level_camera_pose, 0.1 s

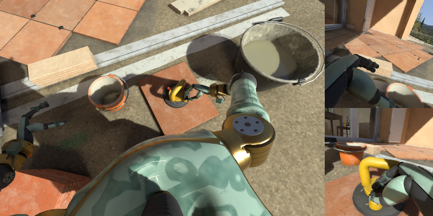R 130 660 315, -63 71 -33, -66 -25 71, 8, tips 13 29 104, 18 49 105, 5 49 103. L -357 447 155, 55 49 67, 77 2 -64, 81, tips 13 10 103, 18 -89 104, 3 -89 105. Camera 740, 0 93 36, 100 0 0
R532665329437571467434475571008t500500500i500500500m500500500 L411612289555549567577502436081t500500500i500500500m500500500

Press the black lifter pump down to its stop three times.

R533665328439571466434477571015t500495500i500506500m499507503
